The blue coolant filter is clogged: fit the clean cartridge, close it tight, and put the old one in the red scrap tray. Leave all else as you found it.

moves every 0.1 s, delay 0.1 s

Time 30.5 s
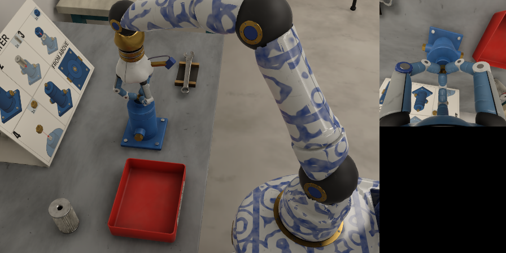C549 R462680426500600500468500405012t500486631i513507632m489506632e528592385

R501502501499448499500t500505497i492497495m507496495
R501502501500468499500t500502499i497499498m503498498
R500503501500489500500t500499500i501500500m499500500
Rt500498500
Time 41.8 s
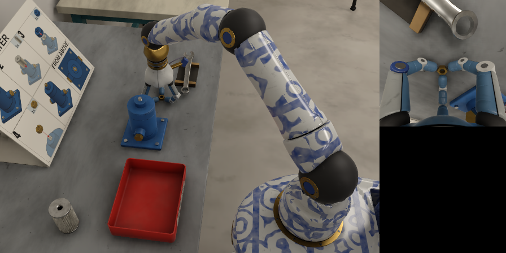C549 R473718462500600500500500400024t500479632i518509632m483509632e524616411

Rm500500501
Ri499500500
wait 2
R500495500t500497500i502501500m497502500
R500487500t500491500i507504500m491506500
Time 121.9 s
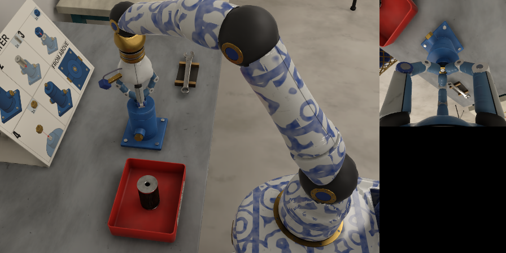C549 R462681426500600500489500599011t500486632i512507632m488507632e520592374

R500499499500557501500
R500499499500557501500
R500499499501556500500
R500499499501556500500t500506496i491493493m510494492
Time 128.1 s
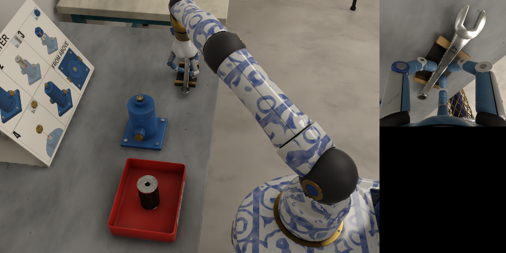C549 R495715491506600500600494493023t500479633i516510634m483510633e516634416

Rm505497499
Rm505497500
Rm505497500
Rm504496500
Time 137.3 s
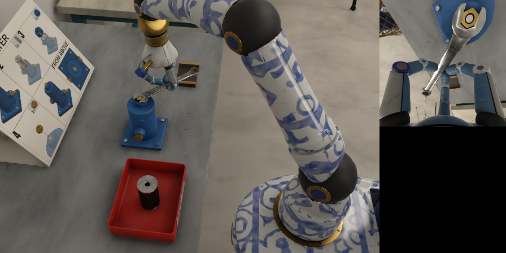C549 R480682440508600497451507587013t500482632i510511631m495510634e523593382

R510500481500522500500
R509500479499522500500t500502499m503489495
R508500478499523500500
R505500477500523500500
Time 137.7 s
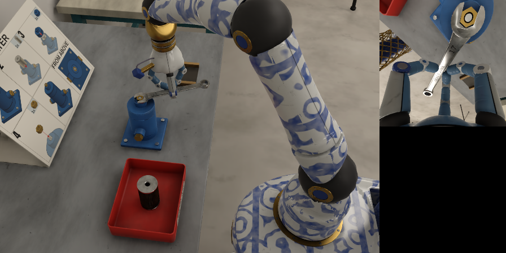C549 R483682434506600494484507598014t500483632i510512632m496512634e526590377

R503500476500523500500
R502500474499522500500m502489495
R499501474499522500500
R497501474500523501500
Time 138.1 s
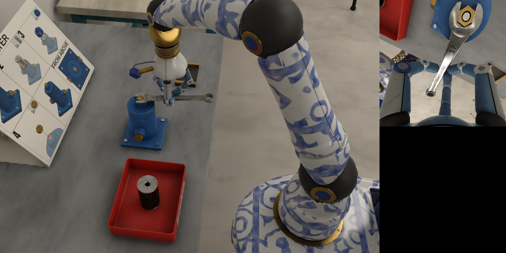C549 R485682427504600492519507598016t500484631i511514632m496514634e529587372

R495501474500523501500
R493501473499522500500
R490501473499522500500
R488501473499521501500
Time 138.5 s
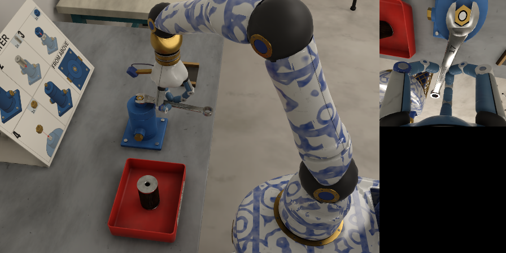C549 R483682420501600492552506585021t500484631i512516633m498519633e531585368

R488501476499517501500m500482496
R489502481499512500500
R490502484499506500500
hold
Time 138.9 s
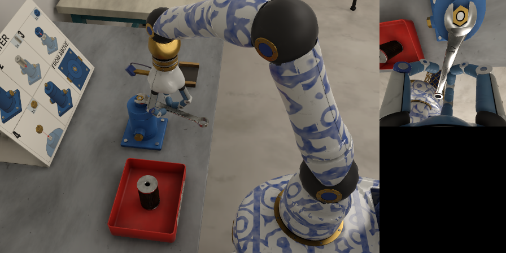C549 R481682415499600492571506570023t500484631i512518634m499521633e531584365

hold
hold
R492502488499500501500
R491502486500502501500
R490502485500504500500
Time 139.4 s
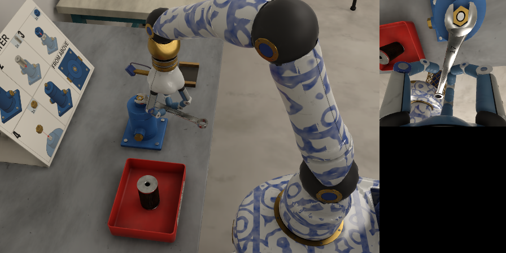C549 R481682415498600492573507569024t500484631i513519634m499522633e531584365

R488502483499507500500
R487502482499509501500
R487502483499508501500
R487502484499506500500
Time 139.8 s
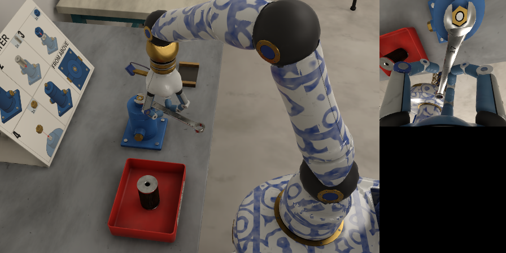C549 R480681413497600492580507559025t500484631i513519634m499523633e531584363

hold
hold
hold
hold
R489502487499501501500
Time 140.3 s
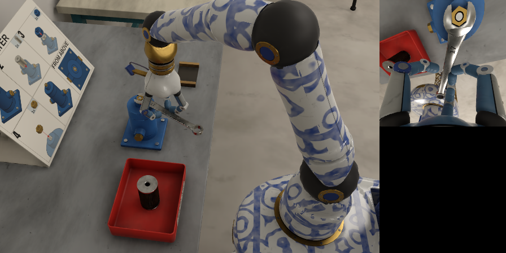C549 R479681412498600492583506555026t500484631i513520634m499523633e531584363

R487502485499504501500
R485502484500506501500
R484502484500508501500
R484502485499507501500
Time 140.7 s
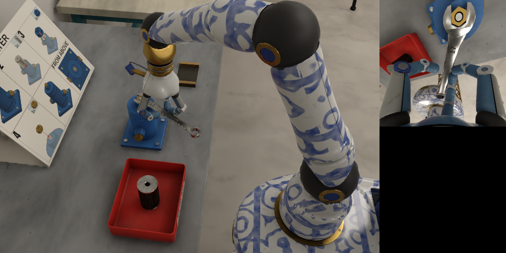C549 R478681411497600493587506548027t500484631i513520634m500524633e531584362

R485503486499504501500
R485503485
R486503485499500501500
R497501497500500500500
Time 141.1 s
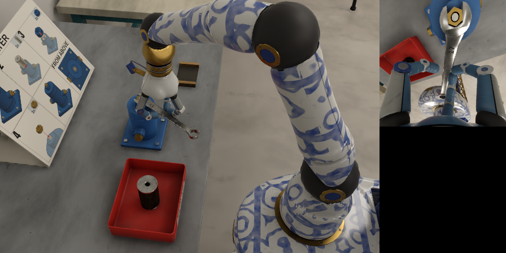C549 R478681411497600493590506542027t500484631i513520634m500524633e530584362

hold
hold
R492500493
hold
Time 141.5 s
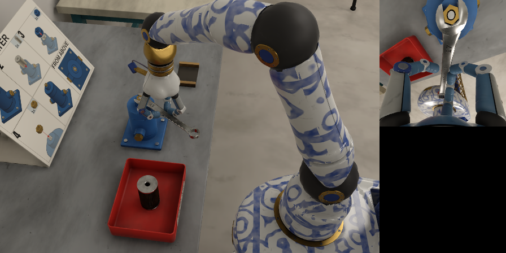C549 R479681412497600493591505542022t500484631i513516634m500520633e531584362

hold
hold
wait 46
R493500494500495500500
R494500495500490501500
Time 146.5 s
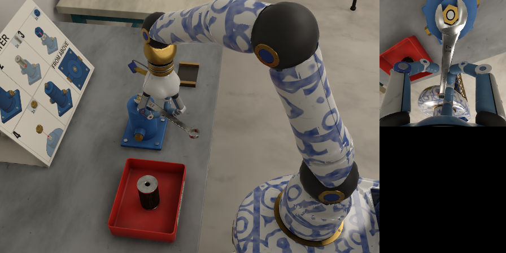C549 R479681412497600493590505543021t500484631i513516634m499520633e531584362

R494501496500487501500
R495501497500485501500
R495501498499485501500
R495501498499485501500
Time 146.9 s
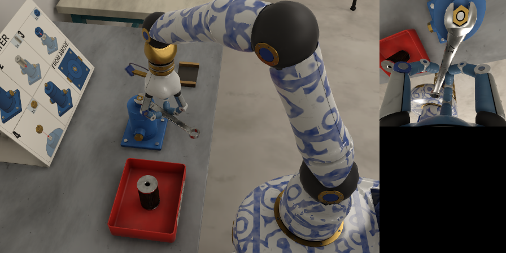C549 R479682412498600493581506559018t500484631i511514634m497517633e531584363

R496501498500485501500t500501500i497490496m502485496
R496501499500485501500
R496501499499486501500t500501500
R496501499499489501500i497491496m504487495
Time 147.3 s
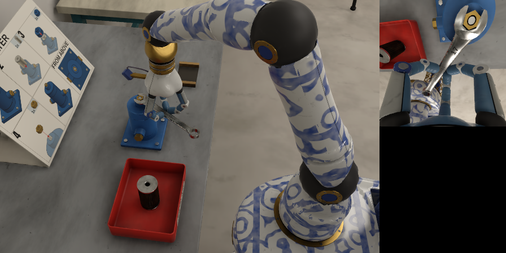C549 R480682413499600492567507574014t500484631i509512633m495513634e531584364

R496500498500493501500t500502499
hold
hold
R495500496501499500500
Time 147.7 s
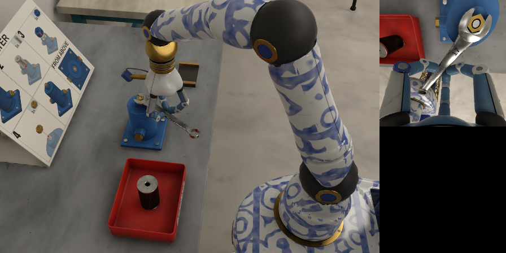C549 R480682414499600491561507579013t500483632i508512633m495511634e531584365

R494500495503499498500
R494500495506499496500
R494501495507499495500
R494501496508499495500
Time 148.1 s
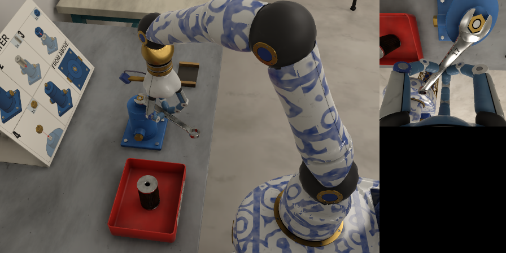C549 R480682413504600497561500579013t500483632i509512633m495511634e530584364

R495500496507498495500
R496500498505498497500
R498500501
R499500502
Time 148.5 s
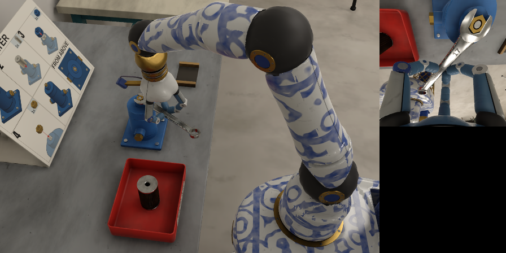C549 R480682413510599505560489579013t500483631i509512633m495511634e529584361

R499500503
R499500504
R499500504
R499500503501500500500
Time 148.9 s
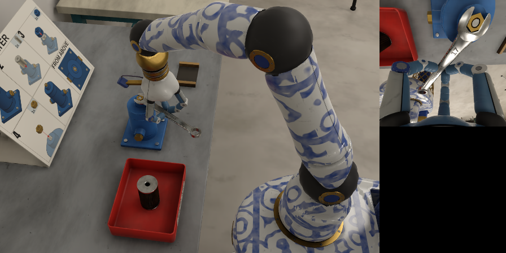C549 R481682414510599505560490579012t500481632i509510633m495509634e529584361

hold
hold
R498498501498500500500
R499497501496500500500
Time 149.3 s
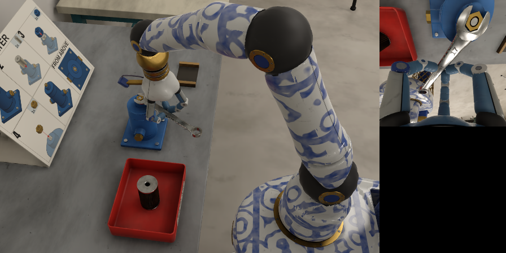C549 R481682415511599505560489579012t500481632i509510633m495509634e529584361

R500497501495500500500
R501497500495500500500
R504499498
R508499497
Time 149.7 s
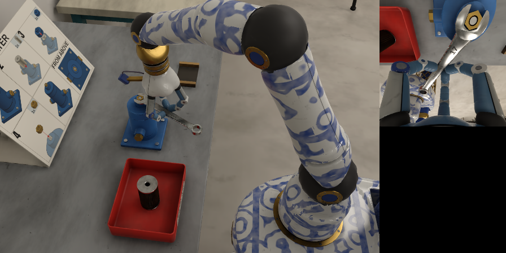C549 R481681415511599498561495579012t500480633i509509633m495509634e528585363

R509499496
R509499495
hold
R504500498
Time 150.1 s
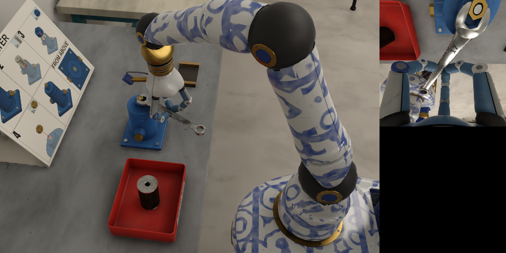C549 R484681414510599498561495579012t500480633i511509633m497508634e531584363

hold
hold
R502500499497500502500
R501500499494500504500
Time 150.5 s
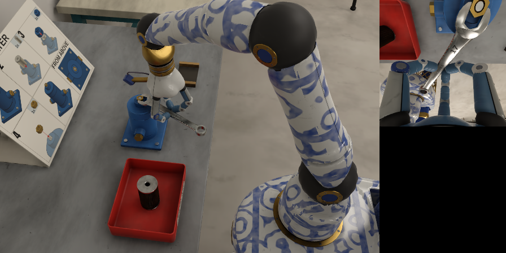C549 R484681414511599498561495579012t500480633i511509633m497508634e531584363

R501500500493501505500
R501500500493501505500
R503500499496500504500
R504499498
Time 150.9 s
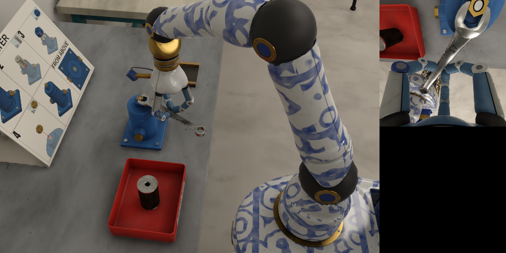C549 R484681414503599487562508578012t500480633i511508633m497508633e531584366

R504499497500500500500
hold
hold
hold
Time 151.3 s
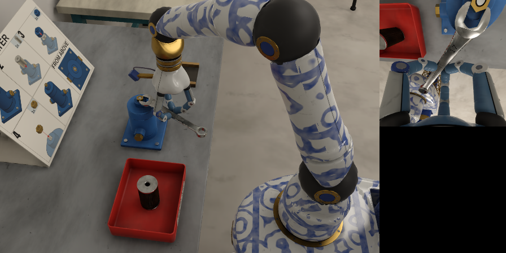C549 R485681413502599487562509578012t500480633i510508633m497508633e533583366

R502494499
R504488500500500500500
R506482505500502500500
R507479512500505500500
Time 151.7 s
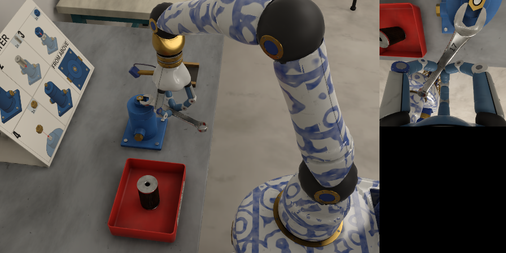C549 R486678413502599487562509578011t500479634i510507632m497507633e534583365

R506485527501510499500
R506495541501515498500
R505500549501518498500
R506501553501519498500
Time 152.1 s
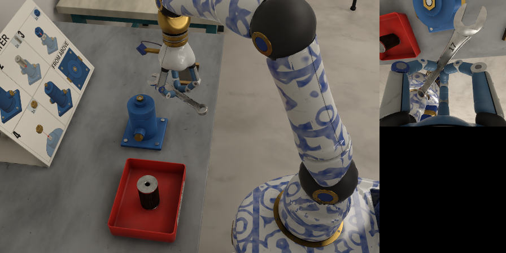C549 R489673427502599487576507565009t500479635i510506631m497505631e532584369

R506501554502519498500
R506501554502519499500
R506501554502519499500
R506501554502520498500
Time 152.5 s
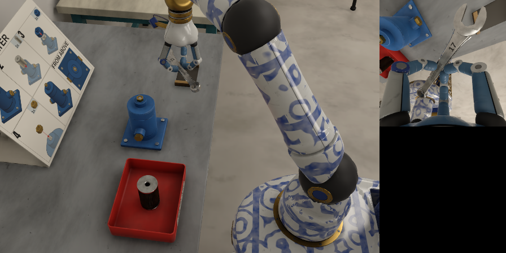C549 R491673451501599487591504540009t500479635i510506631m497505631e523594383

R505501555502520498500
R505502555502519499500
R505508553502519499500
R504517549502518499500
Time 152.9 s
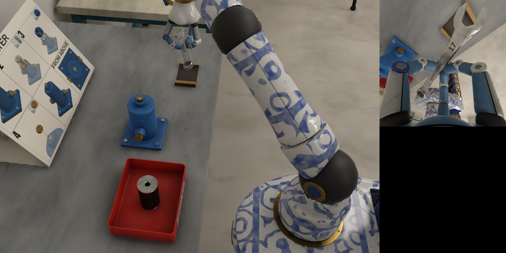C549 R494674476500599488599501511009t500479635i510506631m497505631e520610403

R503531538502514500500
R502544526501509500500
R500549514
R499550506501501501500
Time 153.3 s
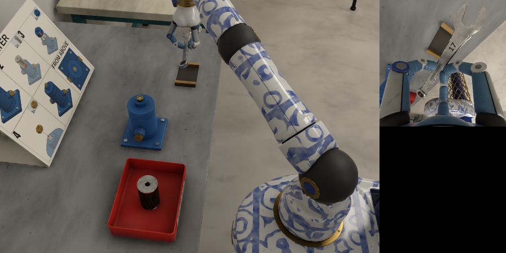C549 R496690490500599489600499492009t500479635i510505631m497505631e525632421

R499543501
R499533500
R499523500
R500515500
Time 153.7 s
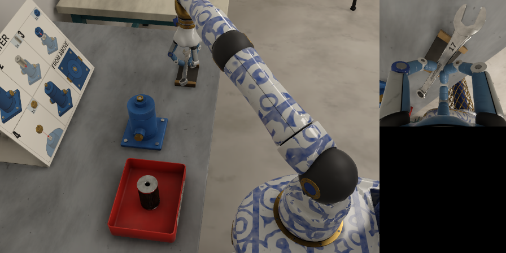C549 R496708491499599489600500492009t500479635i510505631m497505631e522637421

R500510500
R500508500
R499504500
hold
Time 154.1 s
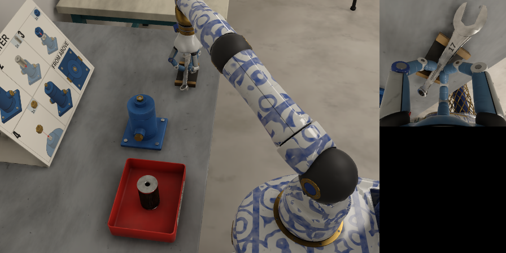C549 R496713491499599490600500492009t500479635i510505631m497505631e521638420

hold
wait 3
R501499499
hold
R500499500
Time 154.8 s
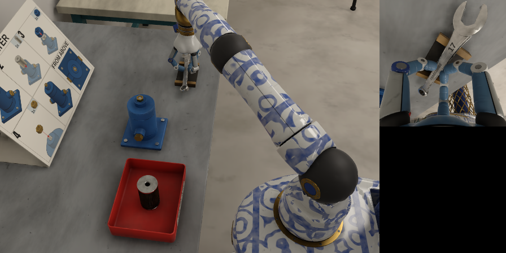C549 R496713491499599490600500492009t500479635i510505631m497505631e521638420

hold
hold
Rm502496498
Rt500504497i501501500m497499500
Rt500498498i509505501m487505501
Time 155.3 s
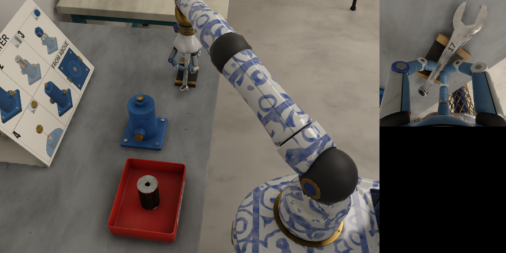C549 R495712491499599490600500492009t500479635i510506631m497505631e521638420

Rt500494498i514508501m480509501
Rt500493498i514508501m480509501
Rt500494500i508505501
Rt500498500m494502501
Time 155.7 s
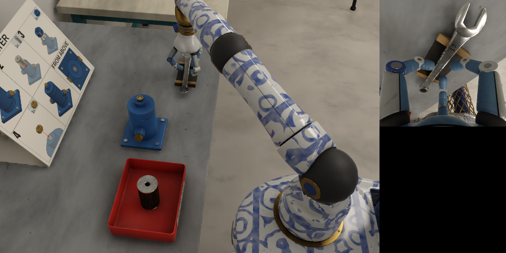C549 R496712491499599490600500492036t500473633i522513632m479513632e521638420

Rm499500500
hold
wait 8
R500495500
R500490500t500498500i502501500m498501500
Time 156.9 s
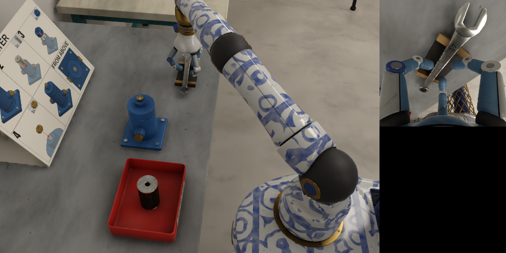C549 R496712491499599490600500492040t500472633i524514633m476514632e521638420

R501483499t500494503i507504505m493504505
R501477499501500500500t500490508i511506510m488507511
R500469499502500500500t500488512i509505511m491505511
R500461499503500500500i508504508m493504508
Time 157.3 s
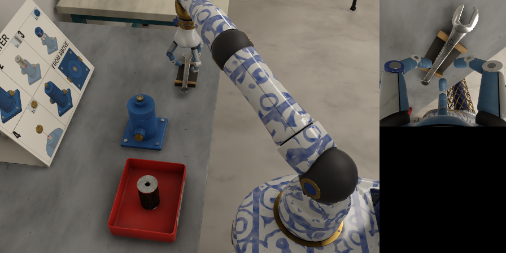C549 R496705491499600491600500492052t500467636i530517637m470517637e521634419

R500455500504500500500
R501452499504500499500
R501458499504500499500
R500467499503500500500t500499499
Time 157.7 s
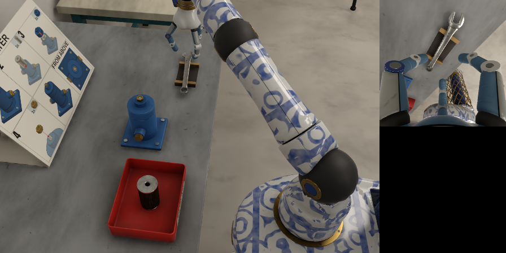C549 R496686491499600497600500492069t500458646i538521645m463521645e522625416

R500477500t500499500
R500487500501501500500
R500495500
R500498499
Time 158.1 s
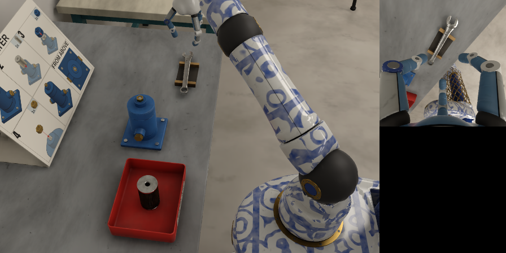C549 R496675491499600500600501492070t500457645i538521645m463521645e523622414

hold
hold
hold
hold
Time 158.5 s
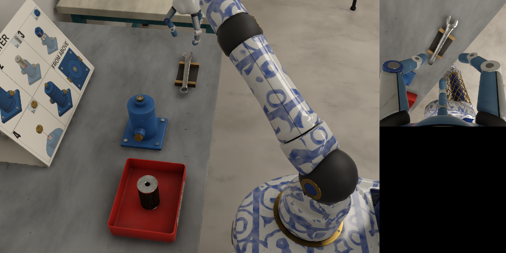C549 R496675491499600500600501491070t500457645i538521645m463521645e523621414

hold
hold
hold
hold
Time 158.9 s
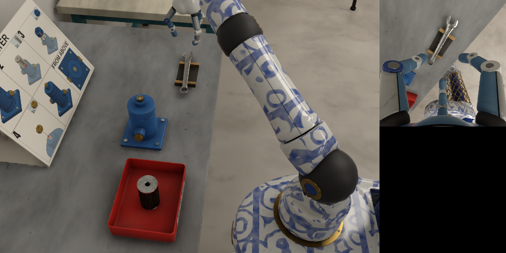C549 R496675491499600500600501491070t500457645i538521645m463521645e523621414

done
